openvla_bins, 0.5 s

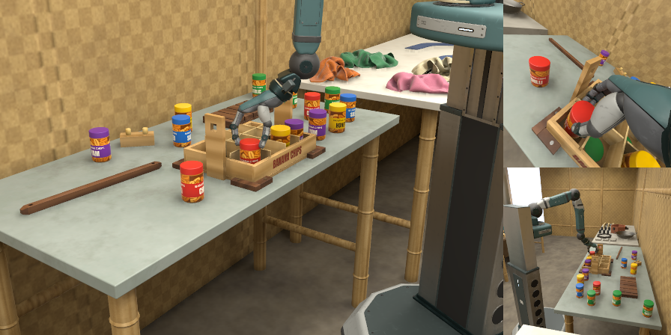R -5 -65 1441, -11 99 8, -93 -13 33, 47, tips 15 15 124, 21 76 125, 4 77 125. Base. Camera 572, -1 -93 -37

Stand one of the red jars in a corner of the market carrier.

128 128 128 128 128 128 151 127 113 129 128 139 129 128 136 129 128 128 128
